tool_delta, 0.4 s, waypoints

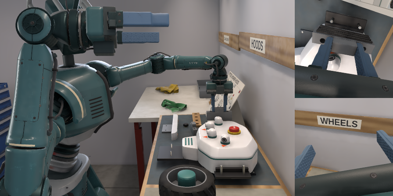R 17 6 529, 99 7 9, 11 -25 -96, 110. L 297 374 1217, -1 100 1, 99 1 -13, 39. Base. Camera 550, -2 24 97, 100 7 0

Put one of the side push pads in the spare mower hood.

R500500500 L511502532500500500462 B500500500
